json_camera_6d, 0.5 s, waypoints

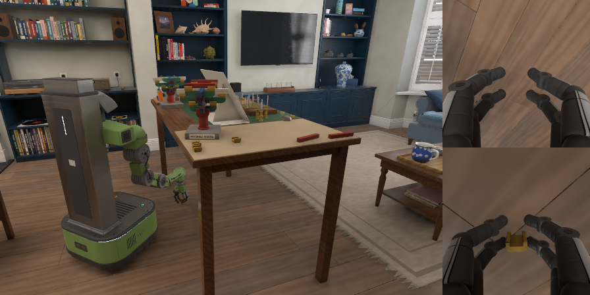R -320 430 2101, 1 94 33, -91 -13 39, 22, tips 18 -19 147, 18 19 147, -18 21 147, -18 -21 147. L -1003 41 2226, 2 94 33, -76 -20 62, 30, tips 18 23 146, 18 -23 146, -18 -23 147, -18 23 147. Base. Camera 1158, -1 -94 -33
{"right": {"position": [-0.320, 0.430, 2.101], "rotation": [-0.409, 0.305, -0.860, -0.913, -0.127, 0.388], "gripper": 0.022, "thumb": [0.018, -0.019, 0.147], "index": [0.018, 0.019, 0.147], "middle": [-0.018, 0.021, 0.147], "ring": [-0.018, -0.021, 0.147]}, "left": {"position": [-1.003, 0.041, 2.226], "rotation": [-0.655, 0.259, -0.710, -0.755, -0.204, 0.623], "gripper": 0.030, "thumb": [0.018, 0.023, 0.146], "index": [0.018, -0.023, 0.146], "middle": [-0.018, -0.023, 0.147], "ring": [-0.018, 0.023, 0.147]}, "base": [0.000, 0.000, 0.000]}

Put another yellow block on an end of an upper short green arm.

{"right": {"position": [-0.298, 0.430, 2.085], "rotation": [0.285, 0.312, -0.906, -0.958, 0.100, -0.267], "gripper": 0.022, "thumb": [0.018, -0.019, 0.147], "index": [0.018, 0.019, 0.147], "middle": [-0.018, 0.011, 0.144], "ring": [-0.018, -0.012, 0.144]}, "left": {"position": [-1.003, 0.041, 2.226], "rotation": [-0.655, 0.259, -0.710, -0.755, -0.203, 0.623], "gripper": 0.030, "thumb": [0.018, 0.022, 0.146], "index": [0.018, -0.022, 0.146], "middle": [-0.018, -0.023, 0.147], "ring": [-0.018, 0.023, 0.147]}, "base": [0.000, 0.000, 0.000]}
